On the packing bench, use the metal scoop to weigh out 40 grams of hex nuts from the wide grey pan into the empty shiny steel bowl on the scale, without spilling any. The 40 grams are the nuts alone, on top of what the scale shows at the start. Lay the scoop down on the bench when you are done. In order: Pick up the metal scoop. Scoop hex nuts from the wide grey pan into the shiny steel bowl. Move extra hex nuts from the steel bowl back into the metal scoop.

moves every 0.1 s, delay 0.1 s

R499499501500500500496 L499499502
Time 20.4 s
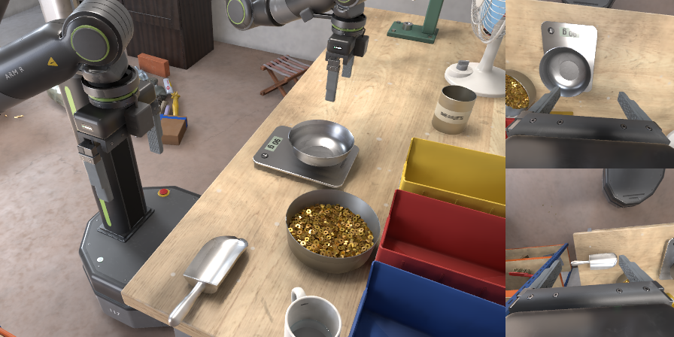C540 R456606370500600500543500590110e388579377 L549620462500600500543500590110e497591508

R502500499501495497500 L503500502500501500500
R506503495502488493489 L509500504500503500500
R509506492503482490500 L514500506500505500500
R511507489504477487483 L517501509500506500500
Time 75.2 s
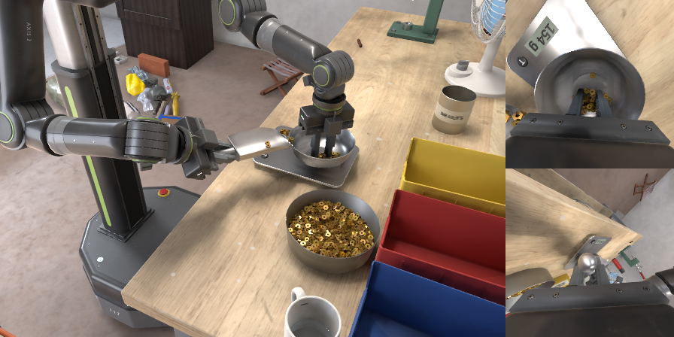C540 R489638424558557558466452581018e389616421 L540656445500600500596500530023e493589500

hold
L499499502500500499497
hold
L498499501500500500497
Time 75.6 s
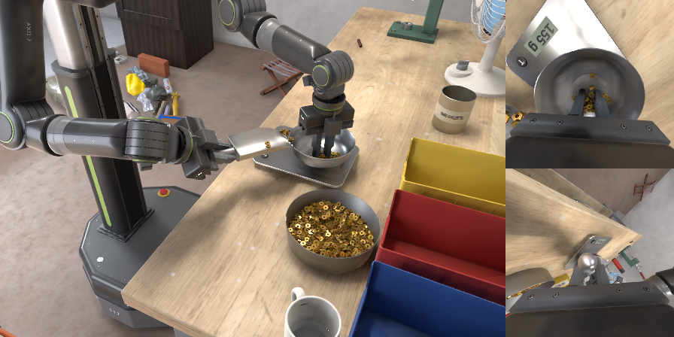C540 R489638424558557558466452581018e389616421 L540656445500600500596500530017e493590500

L499499502
L499499502500500500497
hold
L499499502500500500497
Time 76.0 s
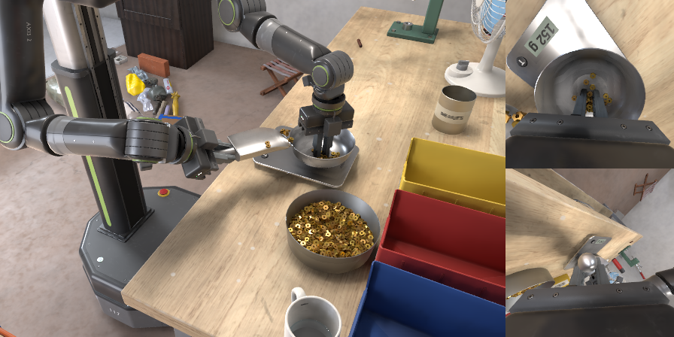C540 R489638424558557558466452581018e389616421 L540656445500600500596500530011e493589500

hold
hold
hold
hold
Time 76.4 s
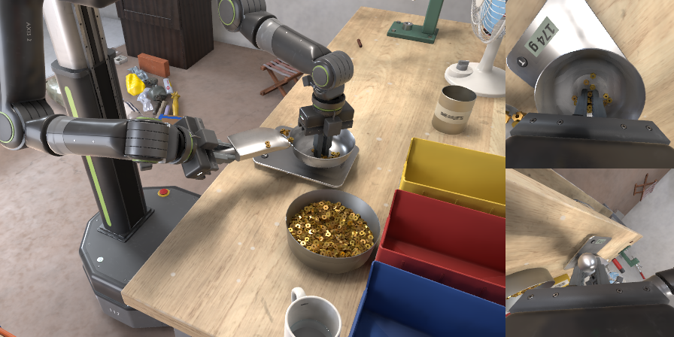C540 R489638424558557558466452581018e389616421 L540656445500600500596500530008e493589500

hold
hold
hold
hold
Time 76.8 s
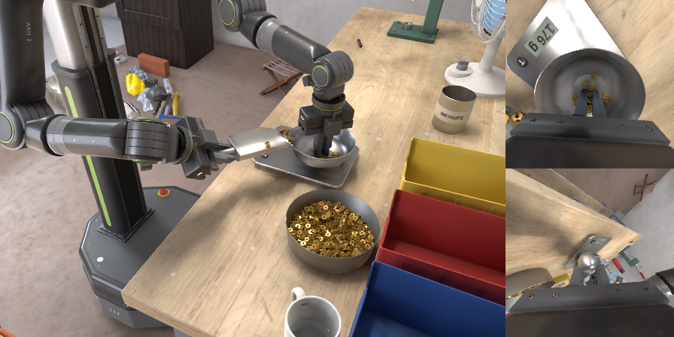C540 R489638424558557558466452581018e389616421 L540656445500600500596500530008e493589500

hold
hold
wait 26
L499498501
L499496501
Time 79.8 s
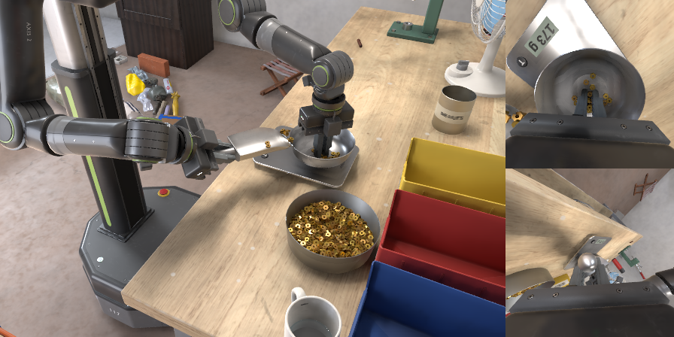C540 R489638424558557558466452581018e389616421 L540656445500600500596500530008e493589500

L499494502
L499490502
L499486502
L499480502
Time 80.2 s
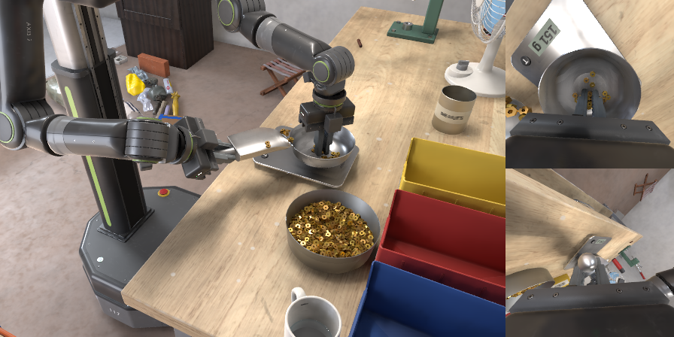C540 R489638424558557558466452581018e389616421 L540653445500600500596500530008e492590500

L499475502
L499472502
L499473502
L499473501
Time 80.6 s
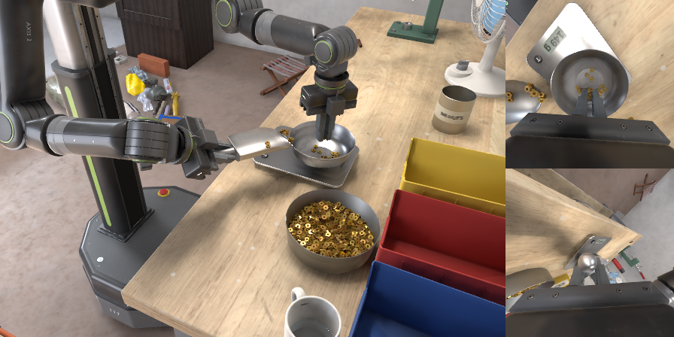C540 R489638424558557558466452581018e389616421 L540642445500600500595500530008e491590500

L499474501
L499478501
L499484501
L499491501
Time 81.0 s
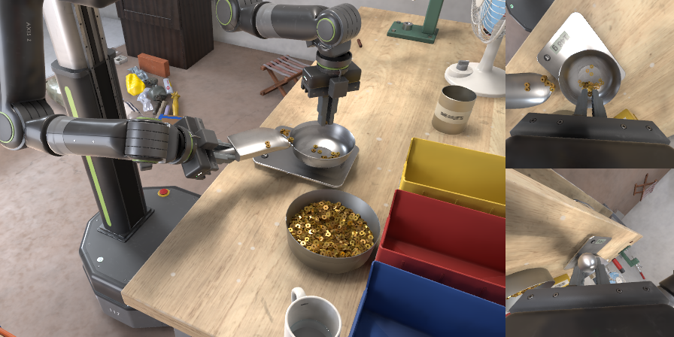C540 R489638424558557558466452581018e389616421 L540632445500600500596500530008e491589499

hold
hold
L500499502
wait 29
R509498501
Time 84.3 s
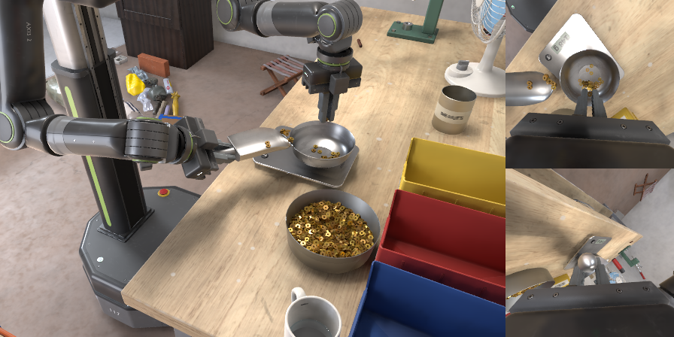C540 R489638424558557558466452581018e389616421 L540630445500600500596500530008e492589498

R520497502
R532497508
R540498516
R541498519
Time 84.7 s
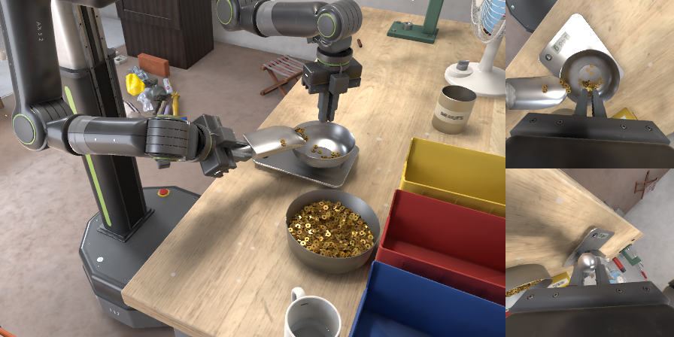C540 R499638426558557558466452581018e398618422 L540630445500600500596500530008e492589498

R538497519
R532494516501500498500
R525491513501500497500
R517490509501500497500
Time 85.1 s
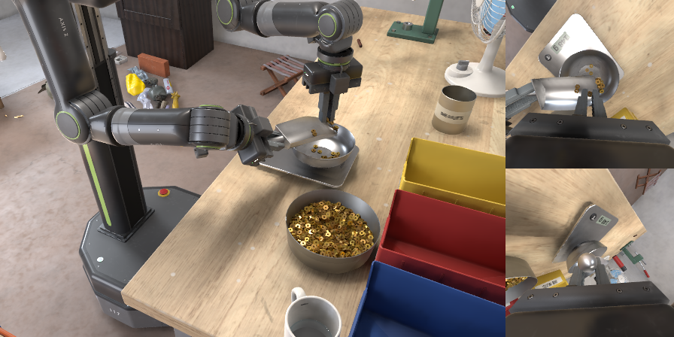C540 R516636434559556559465452581018e415619429 L541630445500600500596500530008e492589498

R512492506501500497500
R506495504501500498500
hold
hold
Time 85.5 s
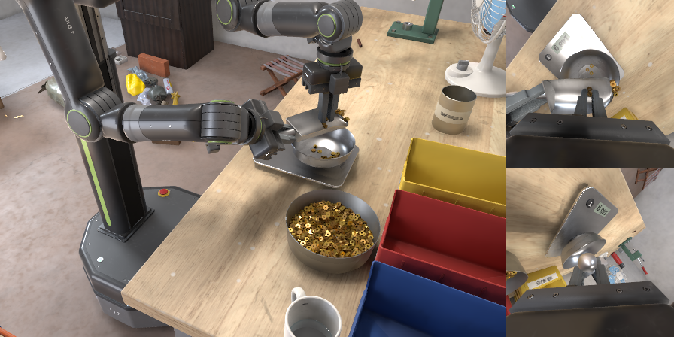C540 R520634436560553559464452580018e420618431 L540630445500600500596500530008e492589498

hold
L499499502499500500514
hold
L499499502500500500500
hold
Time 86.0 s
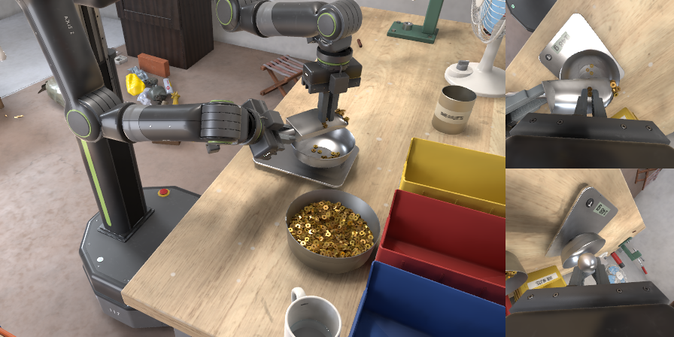C540 R520634436560553559464452580018e420618431 L540630445500600500595500530008e492589499

L499499501
hold
hold
hold
hold
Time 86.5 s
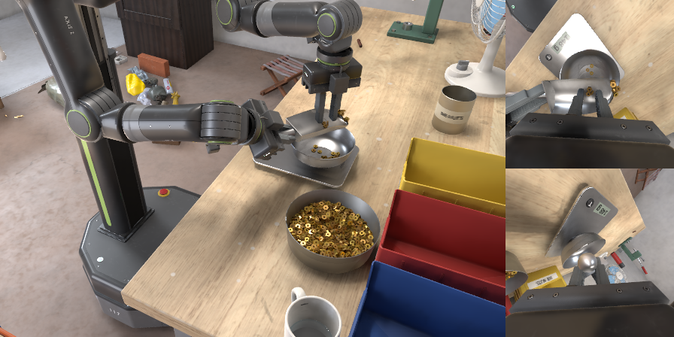C540 R520634436560553559464452580018e420618431 L540630445500600500595500530022e492589498

hold
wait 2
R497500500
R492504498499500502500
R484507495498500503500
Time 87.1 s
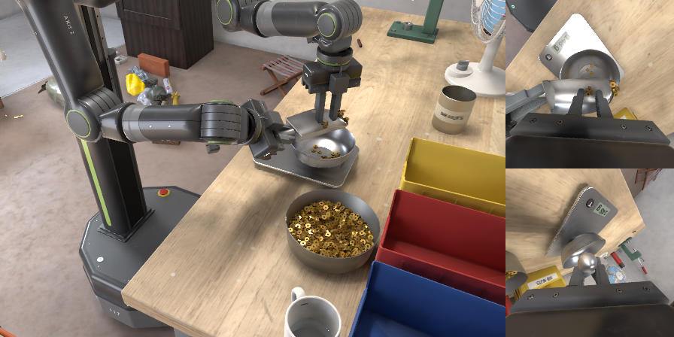C540 R520634435560553559464452580018e420618431 L540630445500600500595500530022e492589498

R476506492499500502500
R468505489499500502500 L499499502500497500503
R462503487 L499499503500489500500
R460501487 L499499504500481500509
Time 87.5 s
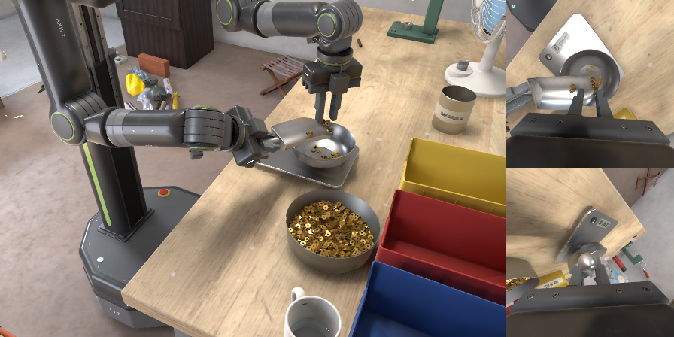C540 R510637431558557558466452581018e411619428 L540630445500600500595500531022e492589498

R460500487 L499499505500474500500
R462500488 L499500506500470500505
R470500490 L498500507500470500500
R479500494 L498499506500470500505
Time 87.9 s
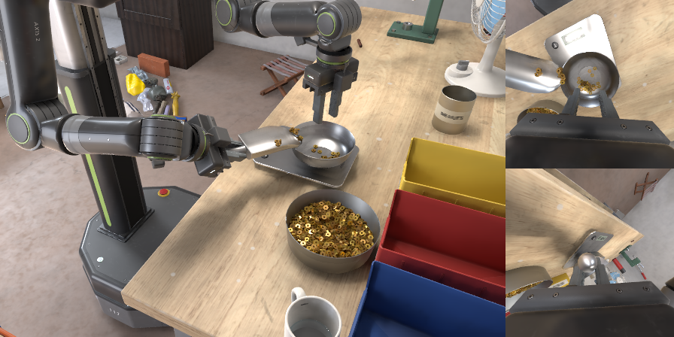C540 R492638425558557558466452581018e394617421 L540630446500600500577500564036e491590499

R490499498 L499499505499469500500
L499499505499471500503
L499499505500477500500
L499500504500485500500
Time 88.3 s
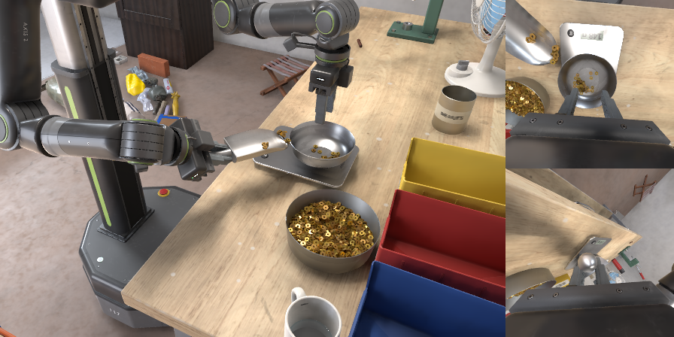C540 R487638423558557558466452581018e388616419 L540630448500600499540500592044e490591500

L499500503500493500500
L499499502
hold
hold
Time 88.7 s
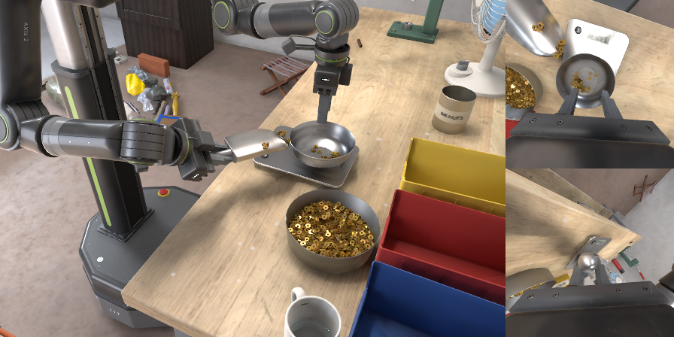C540 R487638423558557558466452581018e388616419 L540630449500600500527500596044e490592501

L500510501500500500491
L501522501500501500476
L502530502
L502534501499501500474
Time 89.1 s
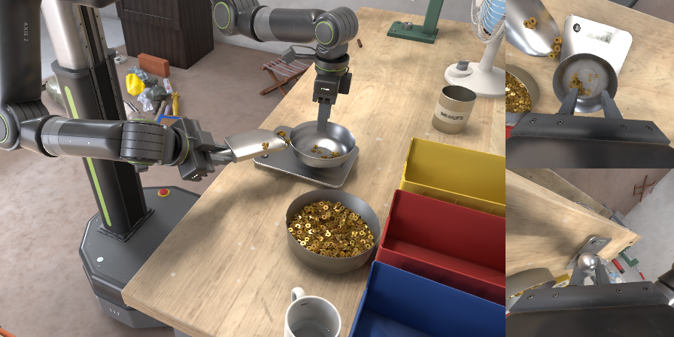C540 R487638423558557558466452581018e388616419 L540637448500600500528500596043e490592501

L501534501
L501530502
L500522502
L499514501
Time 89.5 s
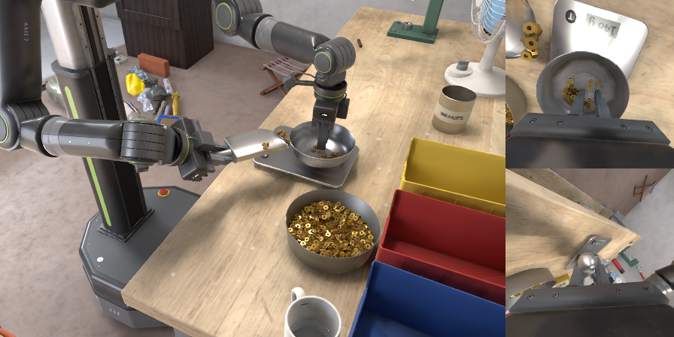C540 R487638423558557558466452581018e388616419 L541652449500600500528500596018e491593503

L498508501
L497505502500500500500
L495502503
L493500503
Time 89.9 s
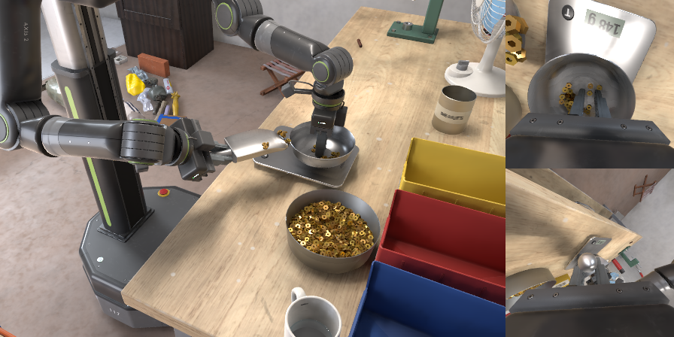C540 R487638423558557558466452581018e388616419 L540656449500600500528500596018e491593503

L494499503
L495499503
hold
hold
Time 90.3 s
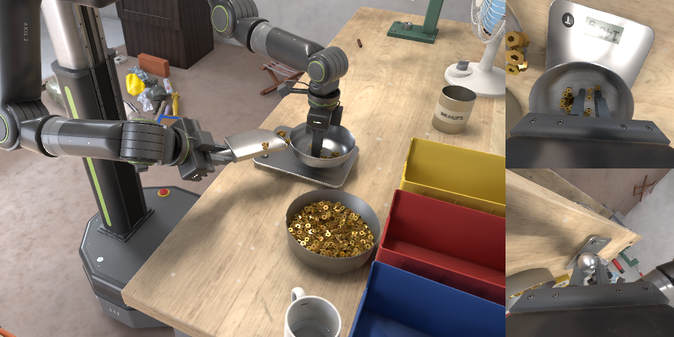C540 R487638423558557558466452581018e388616419 L538656449500600500528500596018e488595503

L499499502500500500490
hold
hold
hold
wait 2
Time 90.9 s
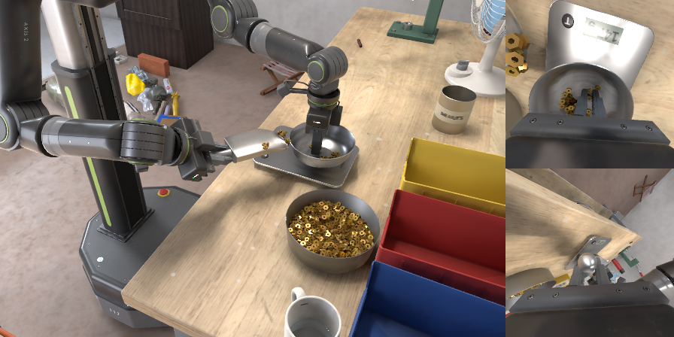C540 R487638423558557558466452581018e388616419 L538656449500600500528500596008e488595503

hold
hold
hold
hold
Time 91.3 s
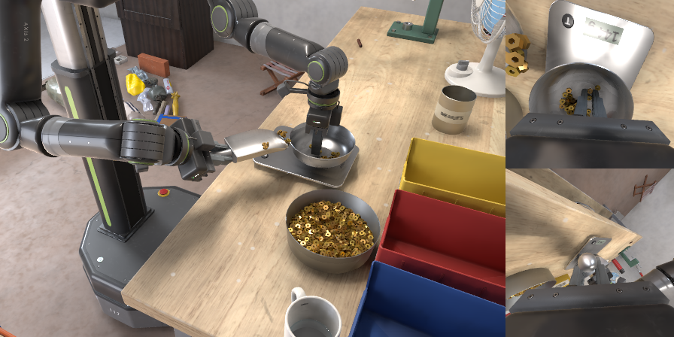C540 R487638423558557558466452581018e388616419 L538656449500600500528500596008e488595503

hold
L500497502
L500493502
L499486501
L498480501
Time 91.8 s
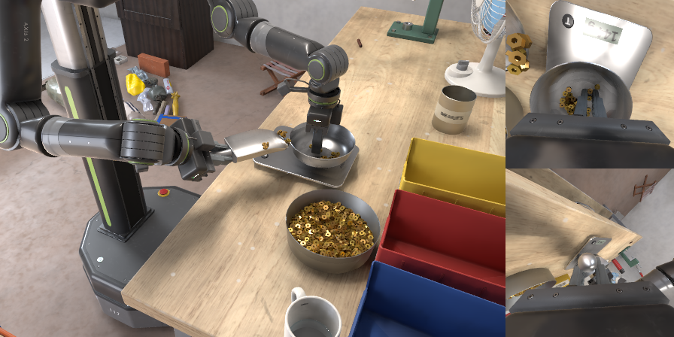C540 R487638423558557558466452581018e388616419 L538654449500600500528500596008e488595503

L499472501
L499467502
L499466502
L499467501
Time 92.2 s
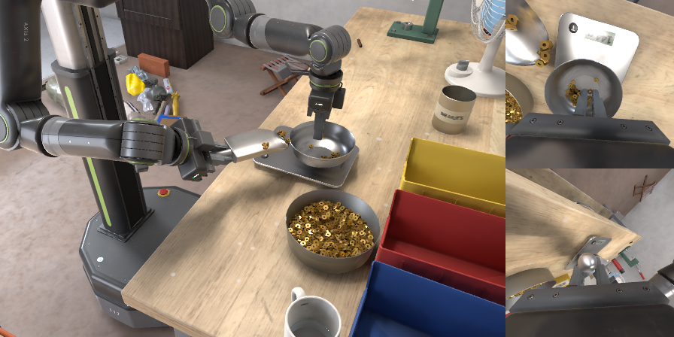C540 R487638423558557558466452581018e388616419 L538643449500600500528500596008e487595502

L500472501
L500480501
L499490502
hold
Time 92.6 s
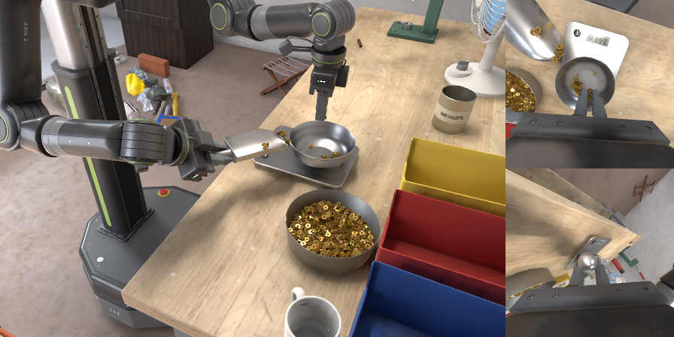C540 R487638423558557558466452581018e388616419 L538631449500600500528500596008e488593501

hold
L500499501
hold
hold
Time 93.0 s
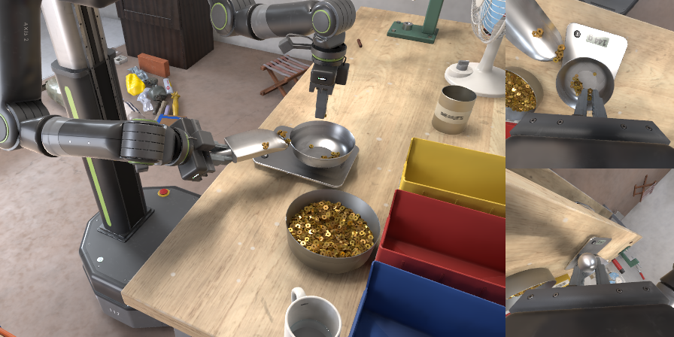C540 R487638423558557558466452581018e388616419 L538630449500600500528500596008e488593501

R505499508
R511498516
R521497520
R529497521501500499500
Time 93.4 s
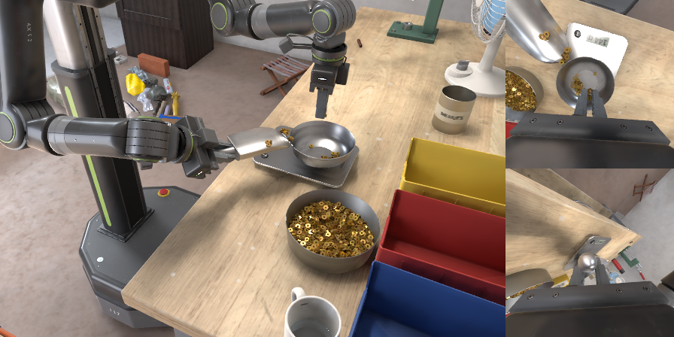C540 R489638426558557558466452581018e391617422 L538630449500600500528500596008e489593501

R533498519
R533498517
R531498515
R529497514
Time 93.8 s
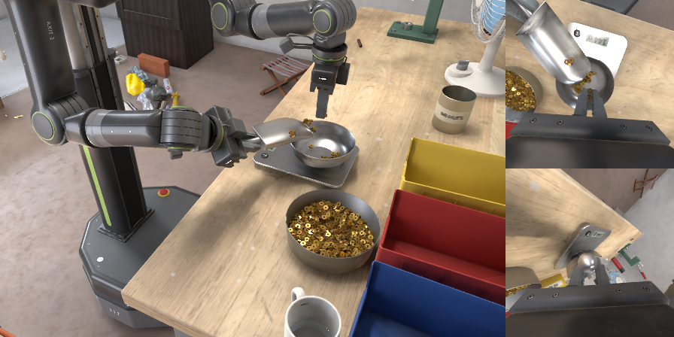C540 R503638434558556559466452581018e405620431 L538630449500600500528500596008e489593501

R525493513500500498500
R520491511501500497500
R515491508501500497500
R510492505501500497500 L499499502500500500514
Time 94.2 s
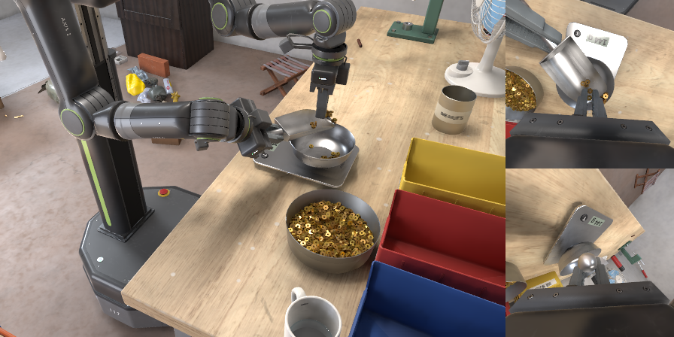C540 R515636439559555559465452580018e416620435 L538630449500600500528500596008e488593500

R504496503
L499500501
hold
hold
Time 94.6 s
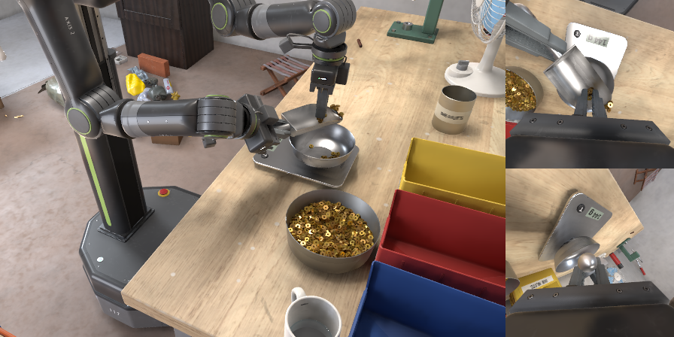C540 R518634440560553559464452580018e418619436 L538630449500600500528500596011e488593501

hold
hold
hold
hold
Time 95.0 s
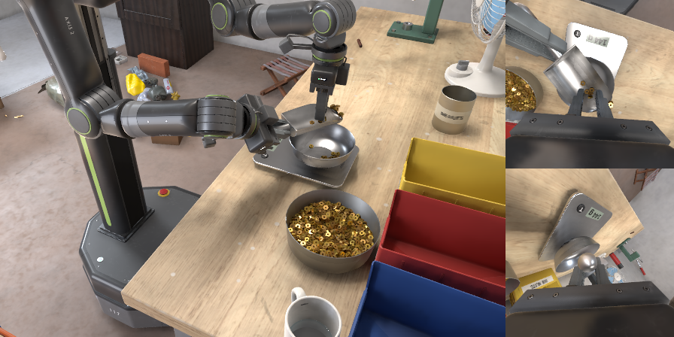C540 R518634440560553559464452580018e418619436 L538630449500600500528500596022e488593500

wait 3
R499499501
R494502499499500501500
R487506495499500502500
R478507491499500503500
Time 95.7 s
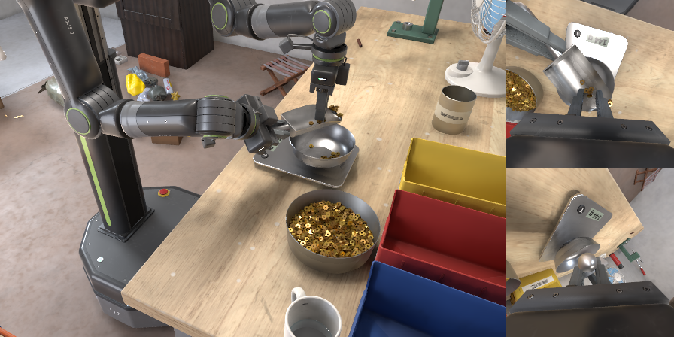C540 R517635440560554559464452580018e418619436 L538630449500600500528500596022e488593500

R471506486499500502500 L499499501500501500504
R467503483499500501500 L500499500500509499500
R464501480 L501500498500518499506
R463501479 L501504497500519500500
